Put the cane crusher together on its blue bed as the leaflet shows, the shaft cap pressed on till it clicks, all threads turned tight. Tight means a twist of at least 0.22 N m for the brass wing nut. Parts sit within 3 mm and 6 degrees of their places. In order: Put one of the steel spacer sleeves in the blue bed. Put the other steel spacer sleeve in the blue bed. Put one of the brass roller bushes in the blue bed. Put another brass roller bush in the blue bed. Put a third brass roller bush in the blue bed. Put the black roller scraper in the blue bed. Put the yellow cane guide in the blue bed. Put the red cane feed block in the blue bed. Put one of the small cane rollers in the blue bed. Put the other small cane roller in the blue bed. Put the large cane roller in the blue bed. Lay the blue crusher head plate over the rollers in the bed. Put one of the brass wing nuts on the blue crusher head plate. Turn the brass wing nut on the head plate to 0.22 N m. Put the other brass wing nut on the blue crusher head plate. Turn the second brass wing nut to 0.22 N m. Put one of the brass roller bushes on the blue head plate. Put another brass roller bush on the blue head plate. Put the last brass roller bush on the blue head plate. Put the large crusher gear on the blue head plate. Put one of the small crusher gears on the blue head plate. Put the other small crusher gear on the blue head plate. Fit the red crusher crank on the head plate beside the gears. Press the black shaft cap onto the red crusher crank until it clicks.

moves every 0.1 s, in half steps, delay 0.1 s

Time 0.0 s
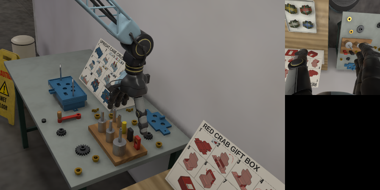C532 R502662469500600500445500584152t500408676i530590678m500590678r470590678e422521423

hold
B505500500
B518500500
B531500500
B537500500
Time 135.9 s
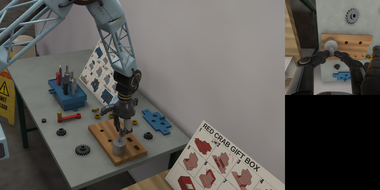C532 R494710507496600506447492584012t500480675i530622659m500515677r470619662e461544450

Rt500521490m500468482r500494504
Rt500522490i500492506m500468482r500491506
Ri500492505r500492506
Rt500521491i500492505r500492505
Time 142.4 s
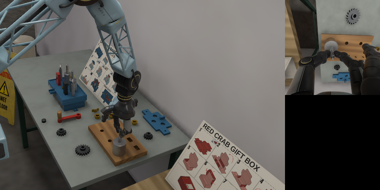C532 R494711507496600506446493584006t500483675i530598675m500512678r470601674e462544450

R499490502
R500486500r500498501
R500482500
R500476500
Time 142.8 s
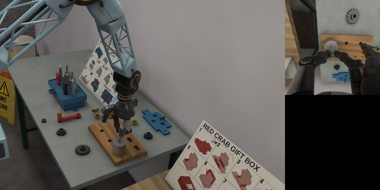C532 R494711507496600506446493584006t500483675i530595676m500513678r470596676e461544450

R500476500
R501480498
R501478498
hold
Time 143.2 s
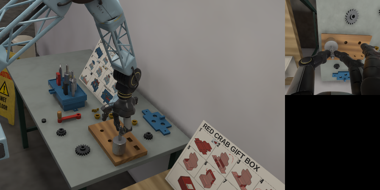C532 R494708507496600506446493584006t500483675i530595676m500513678r470595676e460543449

hold
R498486499
R498480499
R496466503
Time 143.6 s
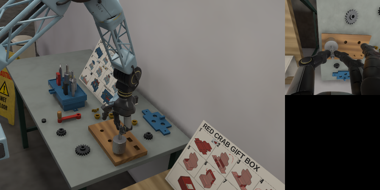C532 R494707507496600506446493584007t500483675i530595676m500513678r470595676e459542449

R492456510
R484446521
R473438533
R460432547
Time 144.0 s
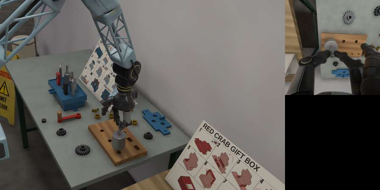C532 R492701509496600506446493584007t500483675i530595676m500513678r470595676e456538448

R451432560
R444438572
R438442580
R436446583
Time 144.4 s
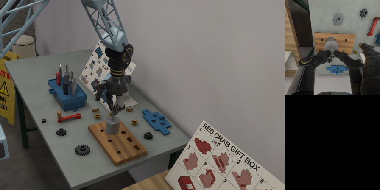C532 R483689520496600506446493584007t500483675i530595676m500513678r470595676e447532452

R434448582
R436450583
R435452585
R435454585
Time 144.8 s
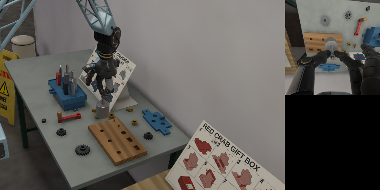C532 R470680538496600506446493584007t500483675i530595676m500513678r470595676e438528459

R433454584
R435454585
R433456584
R433458584
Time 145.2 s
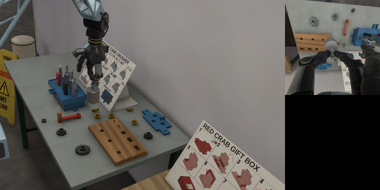C532 R456673555496600506446493584007t500483675i530595676m500513678r470595676e432527468

R434460587
R432460586
R432462586
R431466588
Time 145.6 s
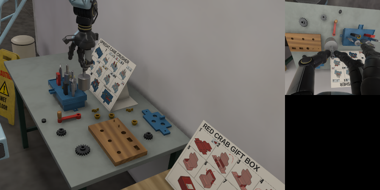C532 R442666573496600506446493584007t500483675i530595676m500513678r470595676e427528477

R431468588
R431472588
R432478586
R432486586
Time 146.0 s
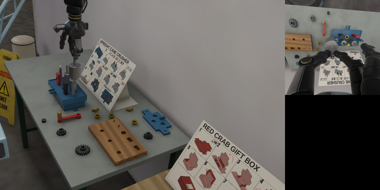C532 R428662591496600505446493584007t500483675i530595676m500513678r470595676e422532488

R436498583
R442516576
R450534562
R463552546
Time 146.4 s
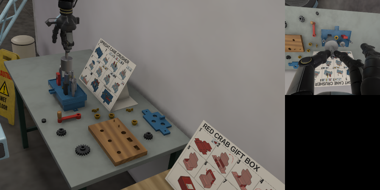C532 R415663608496600505446493584007t500483675i530595676m500513678r470595676e418540502

R474564531
R487570516
R494568506
R501552498
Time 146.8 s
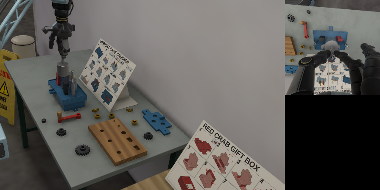C532 R408678616496600505446494584007t500483675i530595676m500513678r470595676e417549513

R500536496
R500518496
R499506497
R501496498
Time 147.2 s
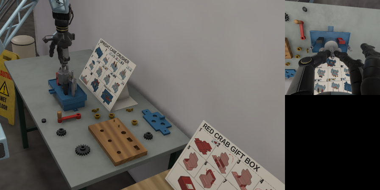C532 R408688616496600505446493584007t500483675i530595676m500513678r470595676e418554517

hold
hold
hold
hold
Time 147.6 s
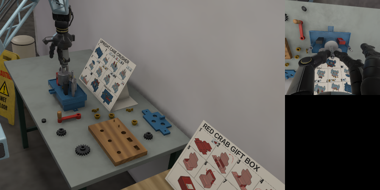C532 R408689616496600506446493584007t500483675i530595676m500513678r470595676e418554517

hold
hold
R500488496
hold
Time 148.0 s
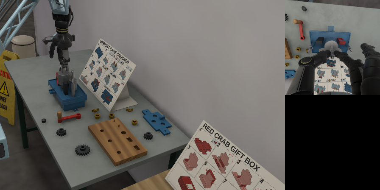C532 R408689616496600506446493584007t500483675i530595676m500513678r470595676e418554517

hold
hold
hold
R503492499
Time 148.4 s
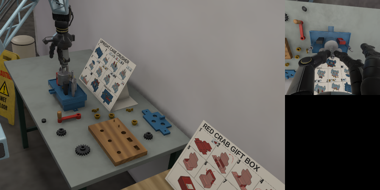C532 R408689616496600506446493584007t500483675i530595676m500513678r470595676e418554517

R506494501
R509498500
R506498501
R503498499
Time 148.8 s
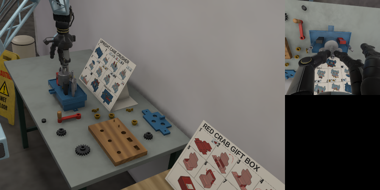C532 R409690616496600506446493584007t500483675i530595676m500513678r470595676e418555517

R498498499
R499500497
R499500497
R501500498
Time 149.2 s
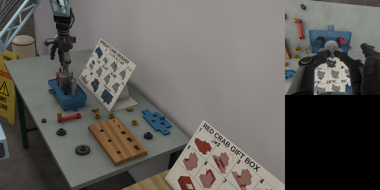C532 R409692617496600506446493584007t500483675i530595676m500513678r470595676e419556518

R498500499
R498500499
R501498498
R501498498
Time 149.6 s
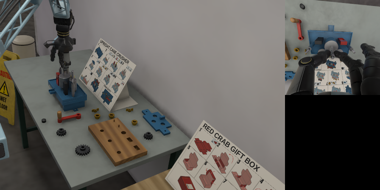C532 R409695617496600506446493584007t500483675i530595676m500513678r470595676e419557519

R501498498
R499498497
hold
hold
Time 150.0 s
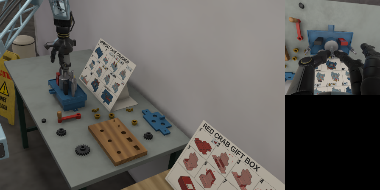C532 R409697617496600506446493584007t500483675i530595676m500513678r470595676e419558520

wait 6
R500496500t500512495m500481491
Rt500501500m500499500
R501496498t500499500m500501500
hold
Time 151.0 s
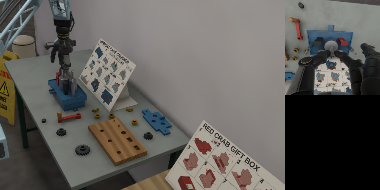C532 R409696617496600506446493584008t500482676i530595676m500513678r470595676e419558520

Rt500499499m500500499
Rm500500499
R499498497t500495499i500502499m500504499r500502499
R499496497t500490500i500515492m500510500r500515492
R500486500t500491500i500517491m500510500r500519489
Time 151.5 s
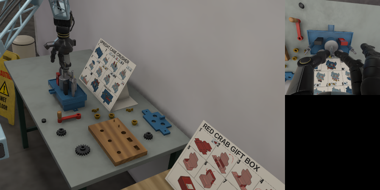C532 R409696617496600506446493584013t500480675i530595676m500516678r470595676e419558520

R500478500t500496501i500516490m500506501r500519488
R500468500i500515489m500502500r500516489
R501464498i500513490r500512491
R501458498i500509493r500508494
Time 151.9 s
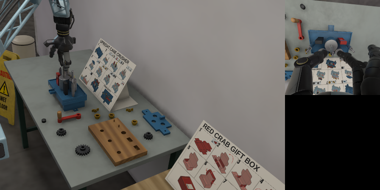C532 R409692617496600506446493584029t500473676i530614665m500525678r470616664e418556518

R501458498i500506496r500503497
R498472499
R497490501
R499500502500500500500r500501499
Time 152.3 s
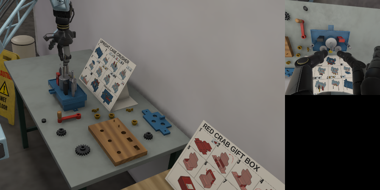C532 R410684617496600506446493584028t500473676i530624657m500525678r470624658e418552515

R500500500
hold
hold
hold
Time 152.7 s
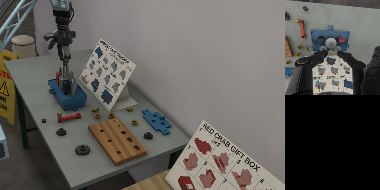C532 R409685617496600506446493584028t500473676i530624657m500525678r470624657e418552515

R500500500
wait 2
R500500500t500497501i500499501m500503501r500499501
Rt500482505i500491507m500519505r500491507
Rt500457506i500481514m500539505r500479515
R500500500t500441500i500471518m500557500r500472518
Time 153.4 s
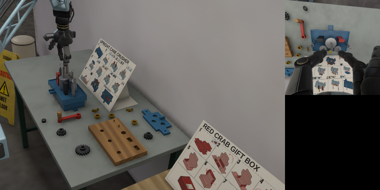C532 R409685617496600506446493584046t500465679i530620661m500534681r470620661e418552515

Rt500449495i500475514m500544496r500474514
Rt500467493i500483508m500526495
Rt500485495m500514496
Rm500508498r500498501
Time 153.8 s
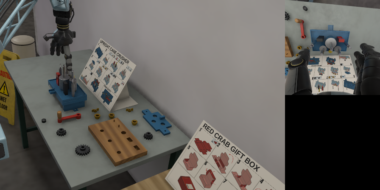C532 R409685617496600506446493584150t500411677i530592677m500584680r470592677e418552516

Rt500497499i500499501
R508492498500504500500t500502500i500495501m500496500r500495501
R523480492500508500500t500504500i500494501r500494501
R545466484500516500500i500495500
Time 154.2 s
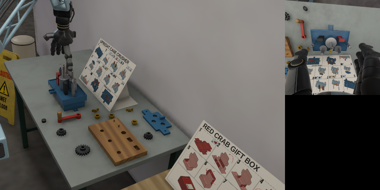C532 R410684617496600506448493585152t500409677i530589678m500588678r470588678e418552515

R574458474500526500500t500503499i500496499m500496499r500496499
R593456469500534500500t500503499i500496499m500496499r500497499
R601460467500536500500i500496500m500496500r500496500
R601466467500536500500t500503500r500498500
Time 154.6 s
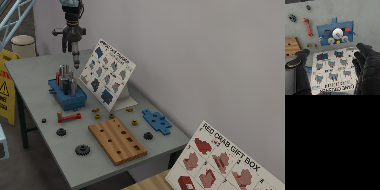C532 R426676612498600507465493593144t500414676i530582678m500582678r470582678e420547509

R601470467497538501500t500503501i500498501m500497501r500497501
R603474466497538501500t500500499i500499500m500499500r500499500
R603478466498538499500t500501500
R604482464500538500500t500505501i500497500m500498500r500497500
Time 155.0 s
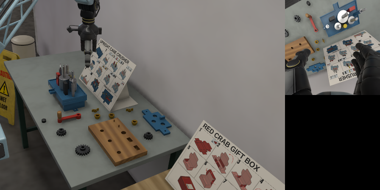C532 R447670605499600507491493599140t500416676i530580678m500579678r470580678e425544503

R603484466500538500500t500501500i500501500m500501500r500501500
R606488465498538499500
R603494466498538499500
R603500466500536500500
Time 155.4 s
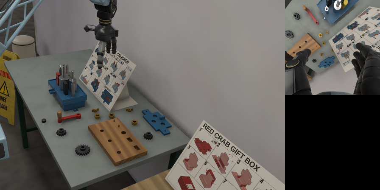C532 R468667598501600506518494598139t500418676i530581678m500580678r470581678e429543499

R604506464500536500500
R606512465500538500500
R603518468498538499500
R601526467498538499500
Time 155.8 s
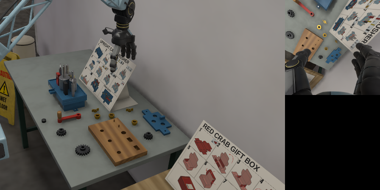C532 R490669591502600505544494590140t500418676i530581678m500581678r470581678e436547497

R599534466500536500500
R598544467501534498500
R594552470501534498500
R585564474500532500500
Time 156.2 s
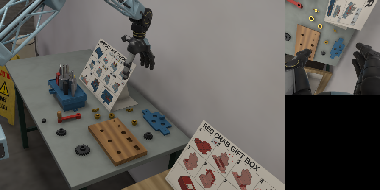C532 R510676584503600504565495576140t500418676i530581678m500581678r470581678e444555498

R578572475500528500500
R570582477500524500500
R562588479501522498500
R551596482501520498500
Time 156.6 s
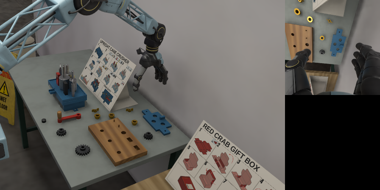C532 R526692580503600503579496561140t500418676i530581678m500581678r470581678e453568501

R542602486501516498500
R534606489501512498500
R525608491501508498500
R516604495501506498500
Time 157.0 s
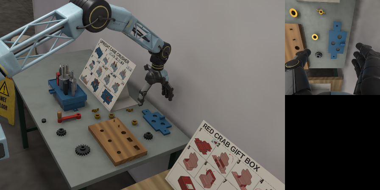C532 R534713577503600502585496552140t500418676i530581678m500581678r470581678e460583504

R508594498
R504576500500502500500
R503554499
R501532498
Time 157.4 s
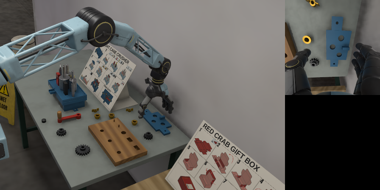C532 R536731577503600502587497550140t500418676i530581678m500581678r470581678e464597507

R500514500
hold
hold
hold
R503500499
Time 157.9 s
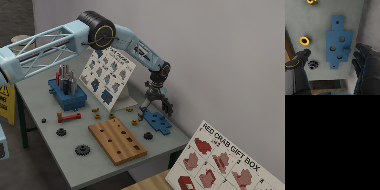C532 R536734577503600502587496550140t500418676i530581678m500581678r470581678e465601508

R506504501
R507506504499498497500
R507506504
R503508504
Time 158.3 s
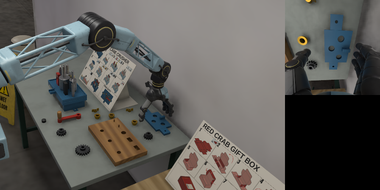C532 R537734577504600502586496550140t500418676i530581678m500581678r470581678e465602508

R502512501
R500512500
R500512500
R500512500
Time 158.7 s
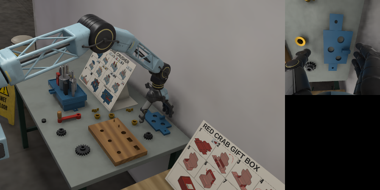C532 R538737577504600502586495550140t500418676i530581678m500581678r470581678e465604509

R500512500
R500510500
R500510500
R501512498
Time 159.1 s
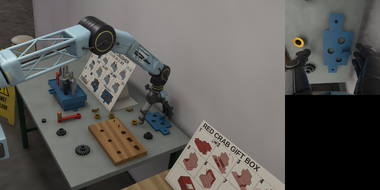C532 R538739577504600502586495550140t500418676i530581678m500581678r470581678e465606509

R500514500
R500512500
R500510500
hold
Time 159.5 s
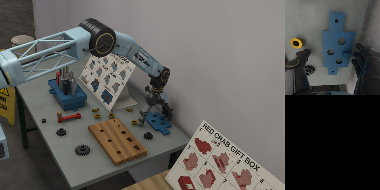C532 R538742577504600502586495550140t500418676i530581678m500581678r470581678e465608509

hold
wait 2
R498500499t500501500i500499500m500499500r500499500
R498502499501500503500t500505500i500496500m500496500r500496500
R500504500t500508500i500492500m500492500r500492500
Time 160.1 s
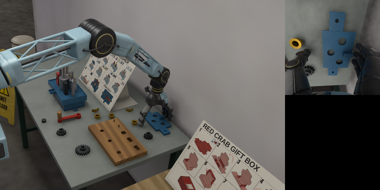C532 R538742577504600502586495550139t500418676i530580678m500580678r470581678e465608509

R500508500t500510500i500490500m500490500r500490500
R500508500t500509500i500489500m500489500r500489500
R498508499i500501500m500502500r500502500
Rt500506500i500504500m500505500
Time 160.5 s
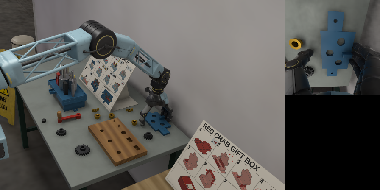C532 R538743577503600502586496550120t500427676i530570678m500570678r470570678e466610509

R500508500t500507500
Rt500501501i500494500m500493500r500494500
Rt500502501r500492500
Rt500502501i500492500m500491500r500492500
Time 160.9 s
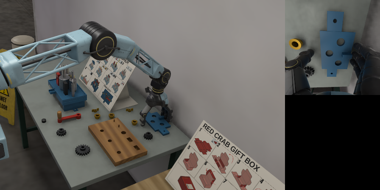C532 R538743577502600502586497551120t500428676i530572678m500572678r470572678e466611509

Rt500505501i500494500m500494500r500494500
Rt500506501i500495500m500495500r500495500
Rt500507501i500495500m500495500r500495500
Rt500509501i500495501m500494501r500495501
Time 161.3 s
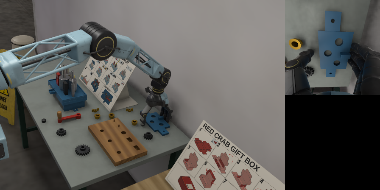C532 R538743577502600502586497551114t500429676i530566678m500566678r470566678e466611509

Rt500510501i500494501m500494501r500494501
Rt500511500i500494500m500494500r500494500
Rt500511500i500494500m500494500r500494500
Rt500512500i500494500m500494500r500494500
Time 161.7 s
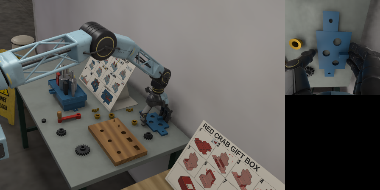C532 R538743577502600502586497551103t500434676i530560678m500560678r470561679e466611509

Rt500499500i500505500m500504500r500504500
Rt500497499m500506499r500506499
Rt500501500i500500499m500500499r500500499
R499506497500500496500t500513500i500491500m500491500r500491500
